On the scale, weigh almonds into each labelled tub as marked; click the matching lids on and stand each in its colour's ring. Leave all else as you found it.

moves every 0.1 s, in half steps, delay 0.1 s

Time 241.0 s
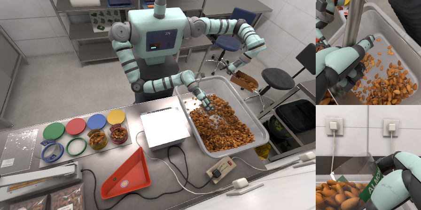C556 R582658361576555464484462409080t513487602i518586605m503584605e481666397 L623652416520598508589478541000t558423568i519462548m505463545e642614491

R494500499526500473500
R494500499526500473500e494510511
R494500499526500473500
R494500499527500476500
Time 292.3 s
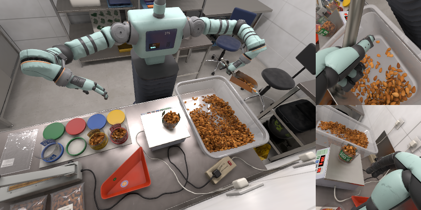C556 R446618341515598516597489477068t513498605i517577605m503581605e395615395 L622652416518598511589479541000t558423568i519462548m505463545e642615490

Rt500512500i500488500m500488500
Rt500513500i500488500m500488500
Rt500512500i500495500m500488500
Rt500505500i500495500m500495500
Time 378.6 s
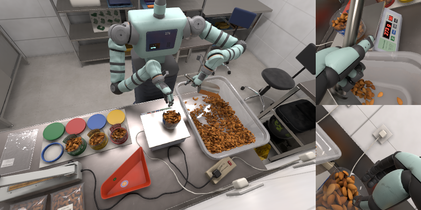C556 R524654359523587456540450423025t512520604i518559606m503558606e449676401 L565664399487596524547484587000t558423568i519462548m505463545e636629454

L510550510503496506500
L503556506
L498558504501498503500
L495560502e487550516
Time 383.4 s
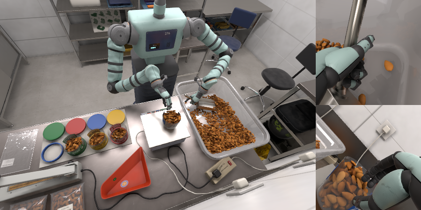C556 R523662358523587456540450423025t512520604i518559606m503558606e443677403 L575705399490596524544482588000t558423568i518463560m505466557e631652469

Re493498501 Li501472514m500470518
R499498502 L499498502t498498499i501487505m501487503
Lt498497498i500497501
hold
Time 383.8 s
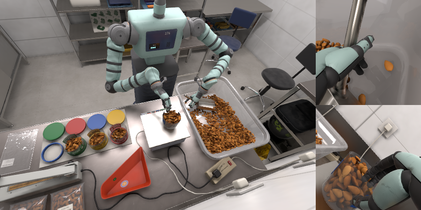C556 R523665358523587456540450423025t512520604i518559606m503558606e440677404 L575705399490596524544482588000t557422568i519430589m504429594e631651469

Lt497496498
Lt495496498
Lt493495498
L499498502500500500500
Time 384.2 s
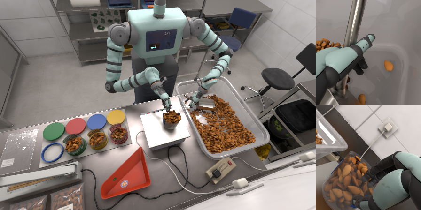C556 R523665358523587456540450423025t512520604i518559606m503558606e440677404 L575705399490596524544482588000t559423567i519432589m504429593e631652469

Lt492494498i500501499
Lt492495499
Rt501501500i500497500m501498500
Rt501505500i500493500m501494500 Lt491494498
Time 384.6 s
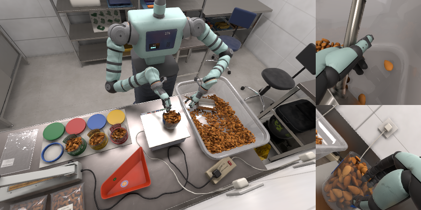C556 R523665358523587456540450423025t512520604i518559606m503558606e440677404 L575705399490596524544482588000t557421568i519433588m504429593e631652469

Lt491494498
Rt500505500i500493499m500494499 Lt490494498
Rt500504500i500493499
Rt500504500i500493499m500499499 Lt490494497i501500501
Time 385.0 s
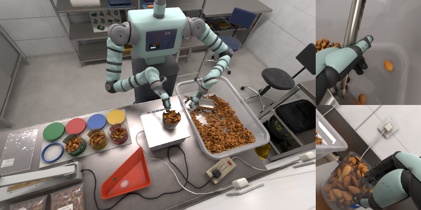C556 R523665358523587456540450423014t513525604i518551606m504553606e440677404 L575705399490596524544482588000t555421568i519433588m504429593e631652469

Rt500504500i500498500 Lt491494497
Rt500504500i500501500 Lt491494497
Rt500504500
Rt500505500
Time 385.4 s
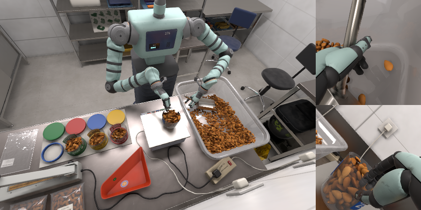C556 R523665358523587456540450423008t513529604i518549605m504552605e440677404 L575705399490596524544482588000t554420567i520433588m504429593e631652469

Rt500505500
Rt499505500 Li499500500
Rt500501499i500498499 Lt492494497
Rt500506497i500494498m500498499
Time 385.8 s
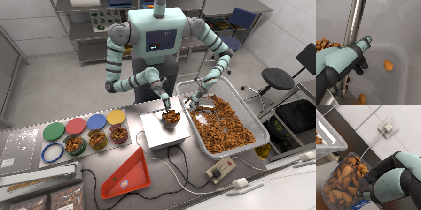C556 R523665358523587456540450423004t513534605i518550605m504552605e440677404 L575705399490596524544482588000t554420567i520433588m504429593e631652469

Rt502513494i499490496m500495498
Rt502520491i499486495m500493498 Li500500499
hold
Rt502517492 Lt490493497
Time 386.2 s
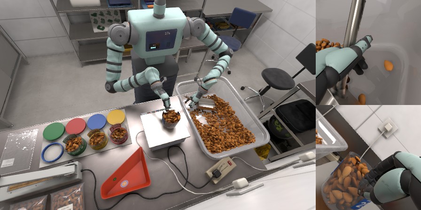C556 R523666358523587456540450423000t513537603i517547605m504550604e440677404 L575705399490596524544482588000t555420567i519433588m504429593e631652469

Lt489493497
hold
Lt489493497
hold
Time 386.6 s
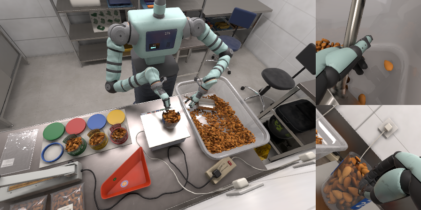C556 R523665358523587456540450423000t512537603i517547605m504550604e440677404 L575705399490596524544482588000t555420567i519433588m504429593e631652469

Lt489493497i500499501
hold
hold
Lt488493497
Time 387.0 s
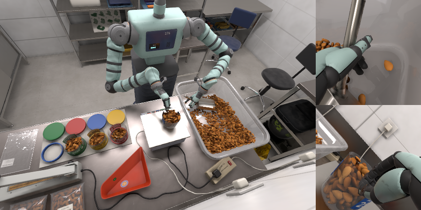C556 R523665358523587456540450423000t512537603i517547605m504550604e440677404 L575705399490596524544482588000t555420567i519432588m504429593e631652469

hold
Li500501500
hold
R499482502
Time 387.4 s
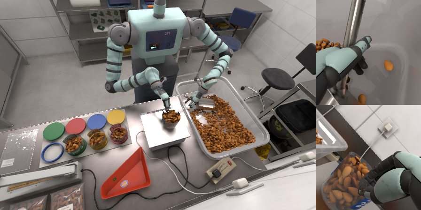C556 R523665358523587456540450423000t512537603i517547605m504550604e440677404 L575705399490596524544482588000t554420567i519432588m504429593e631652469

R497460501t503516493m500495497
R481456492497502501500
R460464481497506501500 Lt489494497
R436476468500510500500 Li501500499
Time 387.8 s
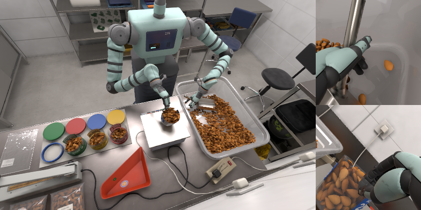C556 R521659357522587455539450423000t512537603i517547605m504551605e442676402 L575705399490596524544482588000t554420567i519433588m504429593e631652469

R416490457500514500500e438486501
R406496452498516499500e425482505
R403496453498516499500e424480511 Lt491495497
R404496458498516499500e427480518 Lt492495497
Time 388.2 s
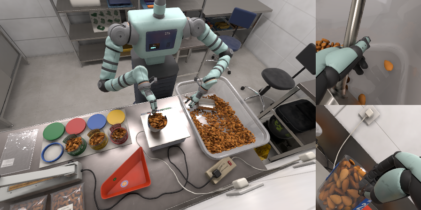C556 R505657348518587454532450419000t512537603i517547605m504551605e430673403 L575705399490596524544482588000t552419567i520433588m504429593e631652469

R403494464497514501500 Li499500500
R402496471499514502500 Lt492495497
R400496476500514500500
R397496481498512499500t504515493i499487494m500493496 Li500500501
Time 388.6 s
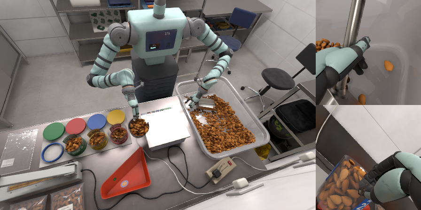C556 R481658339513587452522451416000t512537603i517547605m503551605e414668408 L574705399490596524544482588000t552419567i519433588m504429593e631652469

R396496483497512501500e430466546
R395496485499514502500
R397496486500512500500
R398496487498512499500
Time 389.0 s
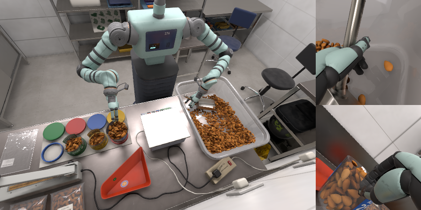C556 R457658334508587451515451414000t512537603i516547605m503550604e399661418 L574705399490596524544482588000t551419567i519432588m504429593e631652469

R397494486497512501500 Lt493495497
R397494486499512502500
R398496487499514502500
R398496487497514501500 Lt493495498
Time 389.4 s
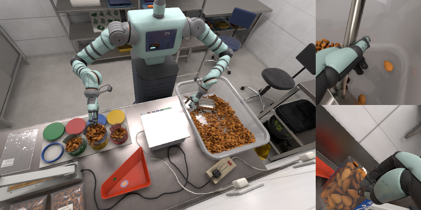C556 R437657331505587451508451413000t512537603i515547605m503549604e389654428 L574705399490596524544482588000t552419566i519432588m504429593e631652469

R397496486497512501500 Lt493495498
R397496486499512502500 Lt494495498i500500499
R398496487499512502500
R398494487500512500500
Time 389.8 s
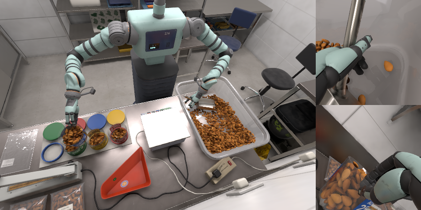C556 R411658327500587451500451413000t512537603i515547605m503549604e385648435 L574705399490596524544482588000t556420567i519433588m504429593e631652469

R396494487499512502500 Lt492494498
R398494487497514501500 Lt490494498
R398494487497514501500
R409504488499510502500 Lt487492497
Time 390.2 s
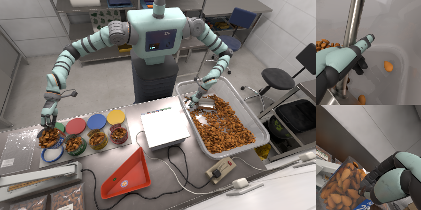C556 R388657323496587451491450414000t512537603i515547605m503549604e382642437 L574705399490596524544482588000t557421568i519432588m504429593e631652469

R423516491499508502500 Li500500501
R453540495500506500500t503515494i501486494m501495498 Lt491494497
R484564500500504500500 Lt491494497
R501576503
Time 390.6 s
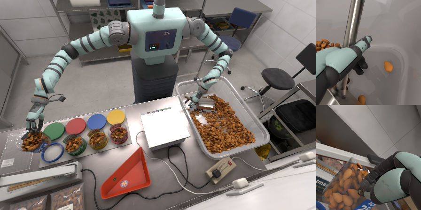C556 R373665321493587451487451414000t513537603i516548605m503548603e381639436 L574705399490596524544482588000t554420567i519432588m504429593e631652469

R504578502
R503554504 Lt491495497
R503518504
Lt491495497
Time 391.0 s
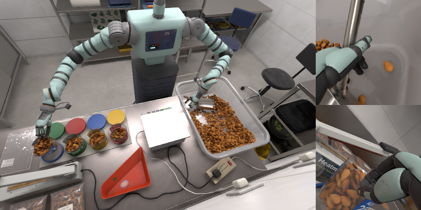C556 R373680321492587452487451414000t513536604i516548605m504549604e384648435 L574705399490596525544482588000t553419567i519432588m504429593e631652469

hold
R503494504t501515493 Lt492495498
R503494504497500501500 Li500500499
hold
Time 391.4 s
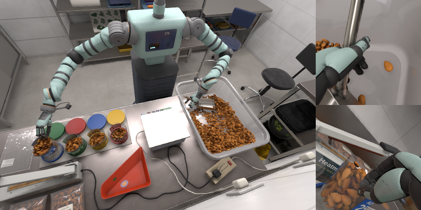C556 R373679321492587451487451414000t512537604i516547605m504549604e385648435 L574705399490596524544482588000t552419567i519432588m504429593e631652469

L503498504t494496498
hold
Lt494496498
hold
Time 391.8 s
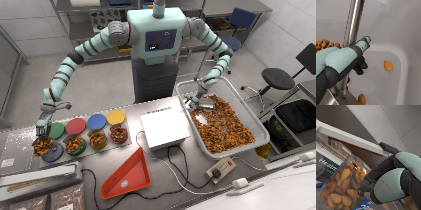C556 R373679321492587451487450414000t512537603i516547605m504549604e385649435 L574705399490596524544482588000t553419567i519432588m504429593e631652469

Lt495496498
Li500500501
R501494503
Lt497497499
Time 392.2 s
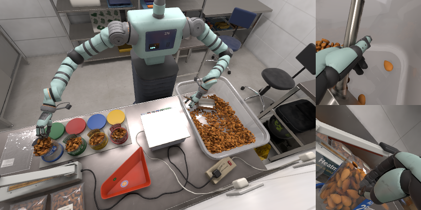C556 R374679321492587451487450414000t512537603i516547605m504549604e385649435 L574705399490596524544482588000t554420567i519432588m504429593e631652469

Lt511513505
Lt505508503
Rt502514494i501485493m500494496 Lt501504501
Lt501504499
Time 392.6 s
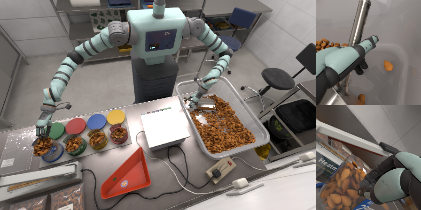C556 R373679321492587451487450414000t512537603i516547605m504549604e385649435 L574705399490596525544482588000t561428571i519432588m504429593e631652469

Lt504507501
Ri498489495 Lt506509502
Lt508510502
Lt508511501
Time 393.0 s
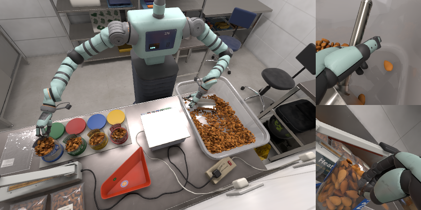C556 R373679321492587451487450414000t512536604i520546604m504550604e385649435 L574705399490596525544482588000t564434571i519432588m504429593e631652469

Lt508511500
Lt507511500
Lt507511500
Lt507512499
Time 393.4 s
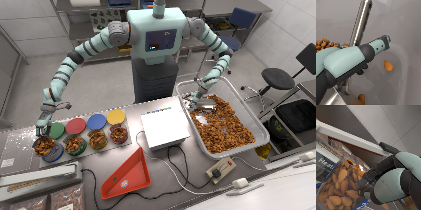C556 R373679321492587451487450414000t512536603i519546605m504550604e385649435 L574705399490596525544482588003t573446572i519432588m504429593e631652469

Lt507512499
Lt506511498
Lt505511498
Lt505510498
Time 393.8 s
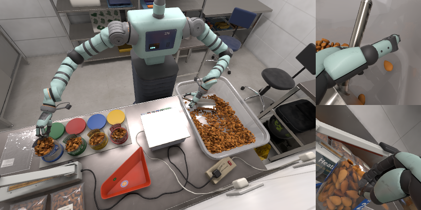C556 R373679321492587451487450414000t512536603i519546605m504550604e385649435 L574705399490596525544482588016t581459571i519432588m504429593e631652469

Rt503514494i498488495m500492496 Lt504510498
R501498498499500497500 L503492499
R498506487505500491500 L502476492t501504499
R494514481508500486500 L502454483
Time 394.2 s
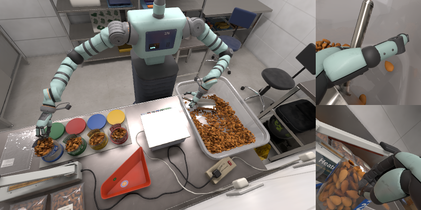C556 R373680320493587451487450414000t512536603i518546605m504550604e385649435 L574705399490596525544482588026t585469569i519432588m504429593e632651469

R493520483508500486500 L505432478e509472475
R497520489505500491500 L507412479
R498516499499500497500 L508400486
R501516507493502501500 L507396490
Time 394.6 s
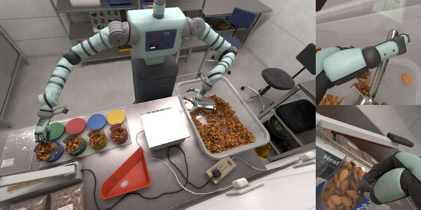C556 R372686316501590456482457412000t512536604i518546605m504549604e384643428 L575688394490596524544482588027t585470568i519432588m504429593e634645464

R502518508489502503500 L505392496
R501518507487500502500 L502392496t500499500
L499392497
R500508500 L496392498
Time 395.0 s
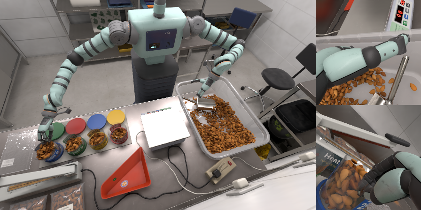C556 R373688318500586449482450415000t512535604i518545605m504549603e386648430 L576665393490597524544483588027t585470568i519432588m504429593e638630459

L499392497e502442483
L499406497
Rt504515494m500495497 L498448499
L498484499
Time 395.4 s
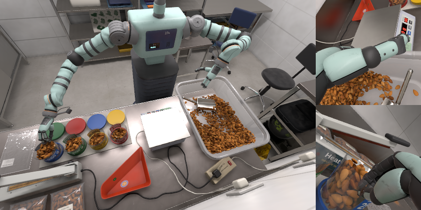C556 R373689318500586449482450415000t512535604i518545605m504548603e386649431 L576644393490597524544483588026t585469568i519432588m504429593e639617456

hold
hold
hold
hold
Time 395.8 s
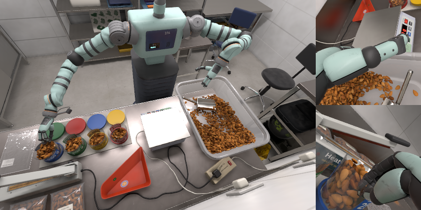C556 R373689318500586449482450415000t512535604i518545605m503549603e386649431 L576644393490596524544482588026t585469568i519432588m504429593e639616455

L497498496
L498498495
hold
hold
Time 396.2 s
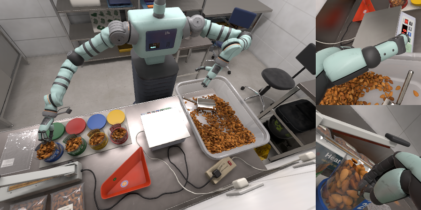C556 R373689318500586449482450415000t512535604i518545605m503549603e386649431 L576644393490596524544482588026t585469568i519432588m504429593e638616455

hold
R498504495t502508497i499494497m500497499
Rt500499500i500499500m500499500
Ri500501500m500501500
Rt500499500i500502500m500502500
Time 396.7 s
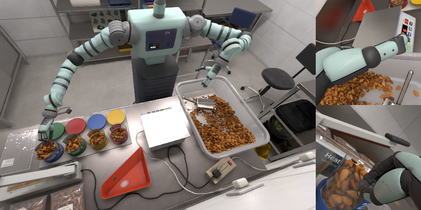C556 R373689318500586449482450415000t512534604i517545604m503549603e386649431 L576644393490596524544482588026t585469568i519432588m504429593e638616455

Rt501499500i500503500m500503500 L498498499
Rt501499499i500504500m500504500
Rt501490500i500510501m500509501
Rt501489500
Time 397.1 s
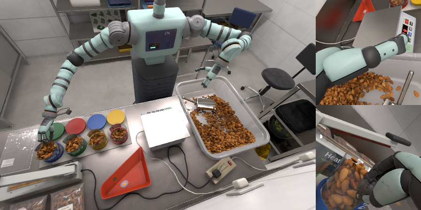C556 R372689317500586449482450415007t512530604i518548604m503551603e386649430 L576644392490596524544482588026t585469568i519432588m504429593e638616455

Rt501489500i500507501m500505502
Rm500501501
Rt500499500i500502500m500499501 L501498503
Rt500502500
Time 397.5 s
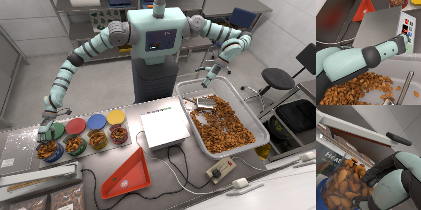C556 R372690317500586449482450415025t513519604i518556605m503559605e386649430 L576644392490596525544482588026t585469568i519432588m504429593e638616455

R503482504
R501456503
R501438503
R503434504
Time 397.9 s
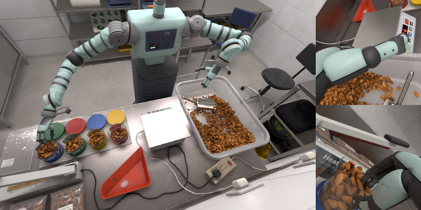C556 R372686317500586449482450415024t513520604i518558605m503557605e385648431 L576644392490596525544482588026t585469568i519432588m504429593e638616455

R501448503
R502474501
hold
hold
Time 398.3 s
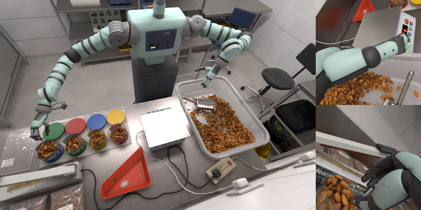C556 R373676318500586449482450415024t513521604i518558605m503557605e383644432 L576644392490596524544482588026t585469568i519432588m504429593e638616455

R501496503
Rt500485500i500509500m500507500
Rt501485502i499511501m500511502
Rt502481501i500511501m501511502
Rt502482499i501511500m501511502
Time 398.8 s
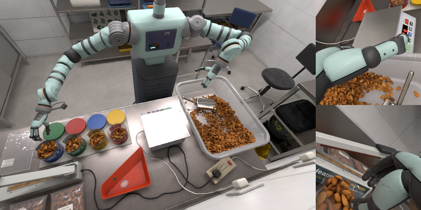C556 R373676317500586449482450415039t513511605i518564606m503562606e383644432 L576644392490596524544482588026t585469568i519432588m504429593e638616455

Rt501481497i501511500m500512501
Rt500482496i501511499m500512501
Rt499485495i501511498m500512499
Rt499488495i501511498m500512499
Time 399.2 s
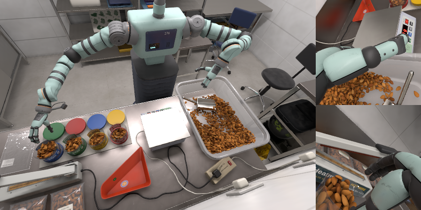C556 R373676317500586449482450415074t515490603i518577606m504577608e383644432 L576644392490596525544482588026t585469568i519432588m504429593e638616455

Rt499490495i501511497m500512498
Ri501511497m500512498
Rt500497498i501511496m500512497
Ri501511495m500512496
